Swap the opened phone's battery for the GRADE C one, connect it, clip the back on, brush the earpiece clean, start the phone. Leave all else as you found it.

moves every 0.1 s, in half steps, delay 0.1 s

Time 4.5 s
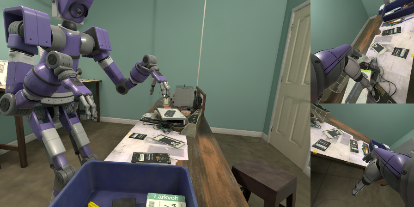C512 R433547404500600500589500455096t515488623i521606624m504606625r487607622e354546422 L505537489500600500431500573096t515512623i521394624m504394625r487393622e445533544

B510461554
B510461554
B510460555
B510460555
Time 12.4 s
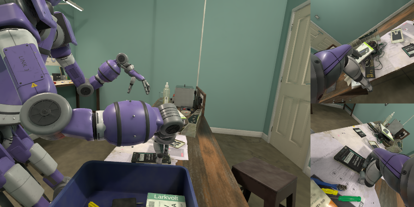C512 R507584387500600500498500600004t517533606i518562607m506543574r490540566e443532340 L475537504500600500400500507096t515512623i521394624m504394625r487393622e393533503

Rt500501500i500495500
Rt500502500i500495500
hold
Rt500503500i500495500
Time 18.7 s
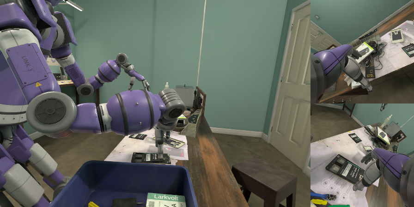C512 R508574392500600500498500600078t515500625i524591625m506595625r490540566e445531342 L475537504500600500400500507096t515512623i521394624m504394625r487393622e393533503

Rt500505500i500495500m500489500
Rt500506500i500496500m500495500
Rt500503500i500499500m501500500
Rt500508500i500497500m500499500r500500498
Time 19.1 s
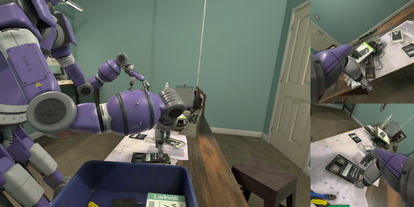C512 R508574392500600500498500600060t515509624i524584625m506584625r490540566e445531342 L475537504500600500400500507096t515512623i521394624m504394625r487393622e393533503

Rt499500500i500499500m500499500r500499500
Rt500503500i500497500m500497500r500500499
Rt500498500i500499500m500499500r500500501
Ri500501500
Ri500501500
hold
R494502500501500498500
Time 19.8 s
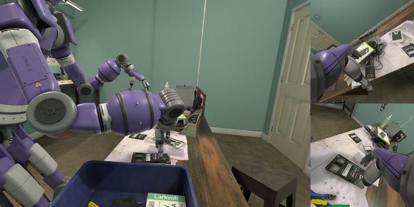C512 R508574392500600500498500600057t515511624i524583625m506583625r490540566e445531342 L475537504500600500400500507096t515512623i521394624m504394625r487393622e393533503

R482508498501498496500
R476514497502498494500
R478516497504498495500
R486516498503498497500
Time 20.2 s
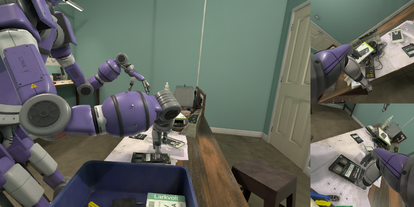C512 R505576392503600501497499600057t515511624i524583625m506583625r490540566e441533340 L475537504500600500400500507096t515512623i521394624m504394625r487393622e393533503

R494516498501498498500
R498512499
hold
R500502500
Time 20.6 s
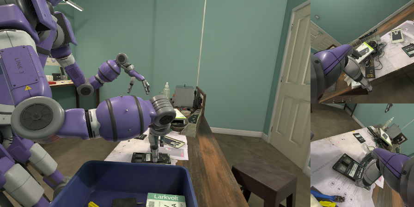C512 R504579391504600502496498600057t515511624i524583625m506583625r490540566e439534339 L475537504500600500400500507096t515512623i521394624m504394625r487393622e393533503

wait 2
Rt500505500i500495500m500495500
hold
Rt499500500i500495500m500499500
Rt500499500i500495500m500501500
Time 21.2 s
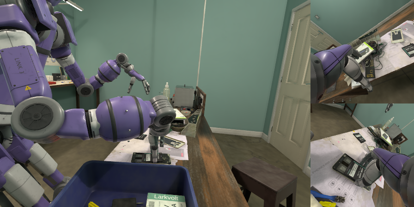C512 R504579391504600502496498600053t515512625i524579625m506581626r490540566e439534339 L475537504500600500400500507096t515512623i521394624m504394625r487393622e393533503

Ri500495500
Ri500495500
Ri500495500
Ri500494500
hold
Ri500498500m500499500
Rt500508499i499496499m500496499r500500499
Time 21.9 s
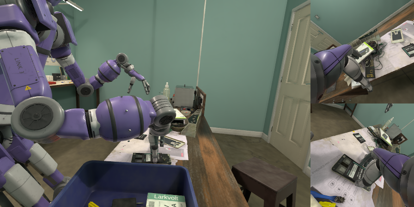C512 R504579391504600502496498600053t515510624i524574626m506582626r490540566e439534339 L475537504500600500400500507096t515512623i521394624m504394625r487393622e393533503

Rt501515499i499493499m500493499r500500497
Rt501520498i499490498m500491498
Rr500500497
Rr500500497
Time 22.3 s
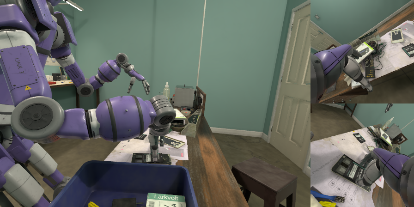C512 R504579391504600502496498600045t515515624i524574626m506577625r490540564e439534339 L475537504500600500400500507096t515512623i521394624m504394625r487393622e393533503

hold
Rr500500497
Rr500501497
hold
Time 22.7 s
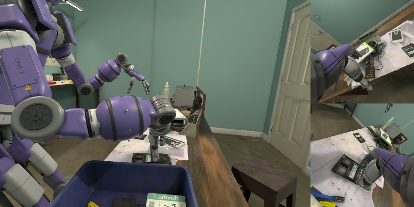C512 R504579391505600502496499600045t514515624i524573626m506577625r490540560e439534339 L475537504500600500400500507096t515512623i521394624m504394625r487393622e393533503

hold
R500496500r500501498
R500488500
R500480500
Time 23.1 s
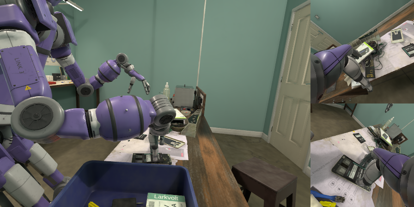C512 R504578391504600502496499600045t514515624i524573626m506577625r490542557e439534339 L475537504500600500400500507096t515512623i521394624m504394625r487393622e393533503

R500478500r500501499
R498480499
R498482499
R500488500
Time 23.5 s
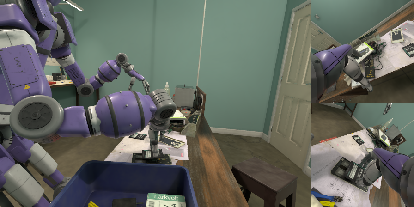C512 R503574391505600502496498600045t514515624i524573626m506577625r490543556e439533338 L475537504500600500400500507096t515512623i521394624m504394625r487393622e393533503

hold
hold
hold
R494470532 L497500501
R488444563499502502500 L494498505
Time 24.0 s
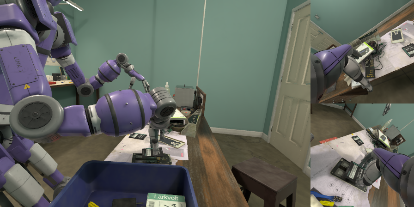C512 R503573391504600502496498600045t514515624i524573626m506577625r490543556e439533338 L475537504500600500400500507096t515512623i521394624m504394625r487393622e393533503

R486444586499504502500 L494498506
R484464591499506502500 L494500506
R482482597501506503500
R483492601502506501500e508514568
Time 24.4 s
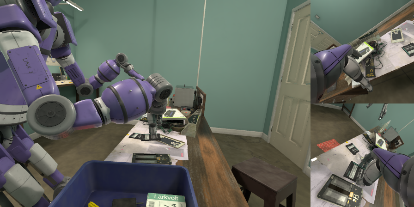C512 R501563407503600501498499600045t514515624i524573626m506577625r490543556e443533345 L474537505500600500400500507096t515512623i521394624m504394625r487393622e392533503

R482498603502506501500e505512571
R483500601501506503500e506506569
R482500603501506503500e508500568
R482500603499506502500e519490554
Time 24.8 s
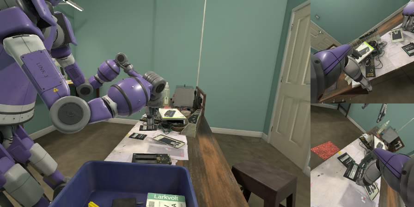C512 R497562429502600502503498600045t514515624i524573626m506577625r490543556e445536359 L474537505500600501400500507096t515512623i521394624m504394625r487393622e392533503

R481502599500506500500e531480535
R481510599502506501500e537474530
R484534589502506501500e530476532
R486556577e510488541
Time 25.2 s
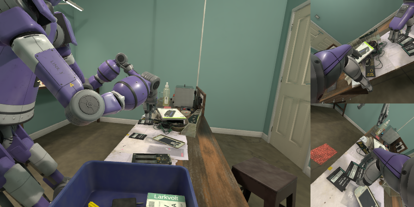C512 R493563451501600501507499600045t514515624i524573626m506577625r490543556e451532369 L474537505500600501400500507096t515512623i521394624m504394625r487393622e392533503

R489568562502502501500
R491566548502502501500
R495552528
R498530508
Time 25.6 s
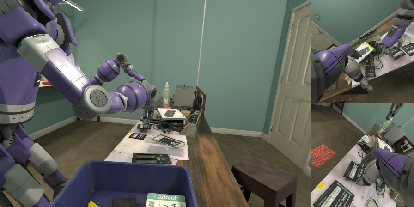C512 R491576465500600501510499600045t514515624i524573626m506577625r490543556e451530379 L474537505500600501400500507096t515512623i521394624m504394625r487393622e392533503

R501514498
hold
hold
hold
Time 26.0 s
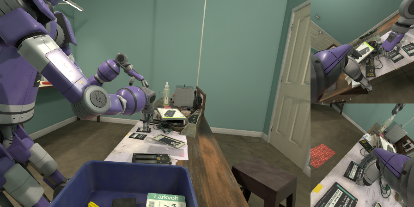C512 R491580466500600502510498600045t514515624i524573626m506577625r490543556e450531380 L474537505500600500400500507096t515512623i521394624m504394625r487393622e392533503

Rt502513498i499492498m500496499
Rt502507499i499499499m499500500r500499504
Rt502499500i499506500m500504501r500500507
Rt501496500i499508500m500505501r500498509
Rt501494500i500508500m500505500r500498507
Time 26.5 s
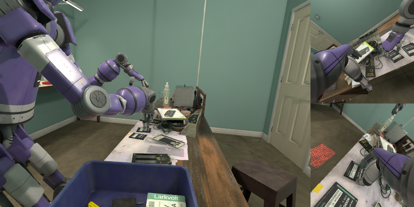C512 R491580466500600502510498600045t514516624i524575625m506578625r490542559e450531380 L474537505500600500400500507096t515512623i521394624m504394625r487393622e392533503

Ri500504500m500502500
Rt500498500
hold
hold
hold
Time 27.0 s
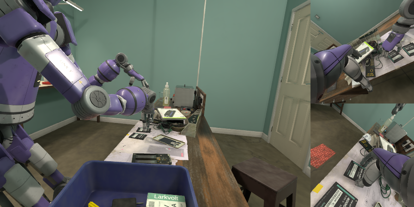C512 R491580466500600502510498600056t515511624i523582625m506582625r490540566e450531380 L474537505500600500400500507096t515512623i521394624m504394625r487393622e392533503

R500480500
R500458500
R500432500
R500422500
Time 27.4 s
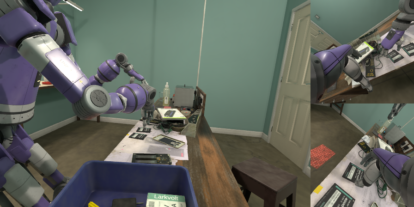C512 R490574466500600502510498600056t515511624i523582625m506582625r490540566e451531379 L474537505500600500400500507096t515512623i521394624m504394625r487393622e392533503

R500446500
R500480500
hold
hold
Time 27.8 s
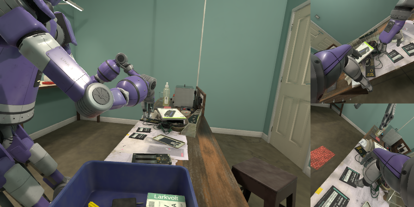C512 R491565466500600502510498599056t515511624i523582625m506582625r490540566e453529379 L474537505500600500400500507096t515512623i521394624m504394625r487393622e392533503

R487496467500508500500i500501500m500501500
R476492430500516500500e484524426
R471492413500520500500e478524409
R472498416499520502500
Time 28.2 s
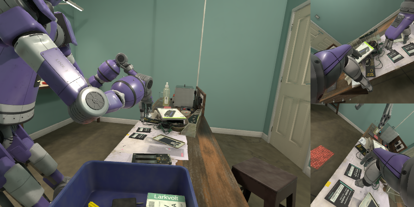C512 R487564457501600502517498598057t515511624i523583625m506583625r490540566e451531371 L474537505500600500400500507096t515512623i521394624m504394625r487393622e392533503

R476528430499516502500
R482554450499510502500
R489542474 L500500500
R497516491
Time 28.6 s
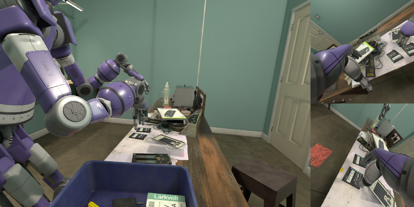C512 R483571443500600502527498596057t515511624i523583625m506583625r490540566e444536356 L474537505500600500400500507096t515512623i521394624m504394625r487393622e392533503

R500502500
hold
R500502500
R500518500
R499534502
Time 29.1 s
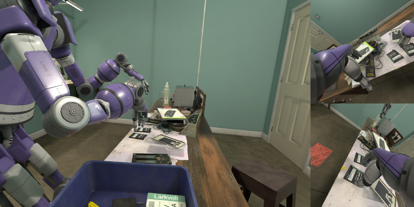C512 R483571443500600502527498596057t515511624i523583625m506583625r490540566e443536355 L474537505500600500400500507096t515512623i521394624m504394625r487393622e392533503

R499538502
R501534503
R501526503501500498500
R500518500
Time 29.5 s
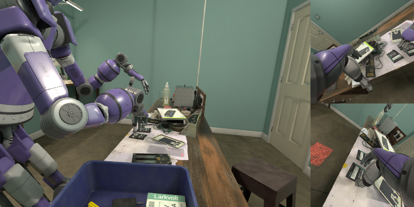C512 R483579444500600502527498596057t515511624i523583625m506583625r490540566e441537355 L474537505500600500400500507096t515512623i521394624m504394625r487393622e392533503

R500510500
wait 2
Ri500497500m500497500
Ri500495500m500495500
Rm500495500
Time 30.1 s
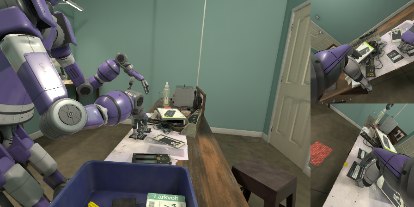C512 R483581444501600502527498596057t515511624i523583625m506582625r490540566e440538356 L474537505500600500400500507096t515512623i521394624m504394625r487393622e392533503

Rt500501500i501500500m500499500
Rt500508500i500498500m500498499r500500499
Rt501509500r500500497
Ri499497499m500497499
Rt500508499i500496499m500496499r500500497
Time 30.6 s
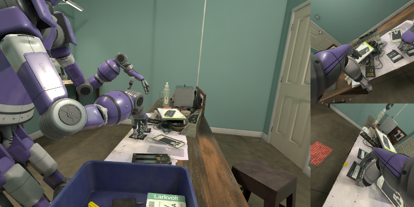C512 R483581444501600502527498596052t515513625i524580626m506579625r490540564e440538356 L474537505500600500400500507096t515512623i521394624m504394625r487393622e392533503

R500504500t500509499i500496500m500495500r500501498
Rt500510499i500497500r500501498
Rt501510499i500497500m500495499r500501498
Rt501509499m500494499r500500497
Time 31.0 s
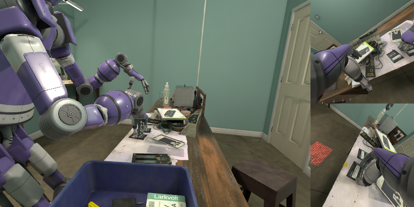C512 R483580444501600502527498596046t515517624i524576625m506578625r490541562e441538356 L474537505500600500400500507096t515512623i521394624m504394625r487393622e392533503

Rt501510499i500496500r500500497
Rt501512498m500493498r500501498
Rt501513498i499495499r500501498
Rt501514498m500492498
Ri499494499r500501498
hold
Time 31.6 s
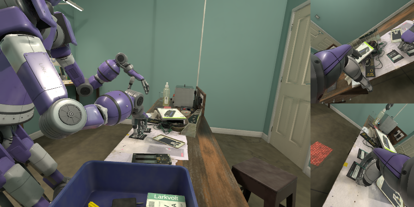C512 R483581444501600502527498596045t515517624i524576625m506578625r490542557e441538356 L474537505500600500400500507096t515512623i521394624m504394625r487393622e392533503

hold
R498498499
R498490499
R500482500
R502478501
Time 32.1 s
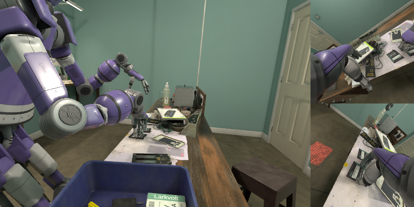C512 R482579444500600502527498596045t515517624i523576625m507578625r490543556e441538355 L474537505500600500400500507096t515512623i521394624m504394625r487393622e392533503

R502478501
R500480500
R500486500
hold
